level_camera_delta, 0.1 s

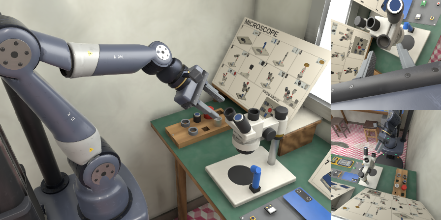R 115 479 693, 72 69 -3, -39 38 -84, 46. Base. Camera 766, -3 57 82, 100 6 0

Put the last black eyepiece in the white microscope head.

R485515539494483503500 B500500500
